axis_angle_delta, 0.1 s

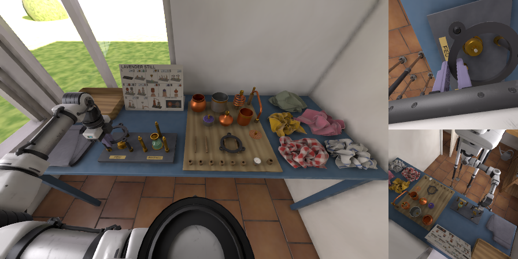R 607 401 118, -1 0 -100, 100 0 -1, 14. Base. Camera 250 2 605, 68 2 -74, 3 -100 0

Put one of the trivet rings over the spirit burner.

position: 0.0 -0.1 -0.4; rotation: -0.11 -0.99 0.11 0.3; gripper: 0.0
base: 0.0 0.0 0.0
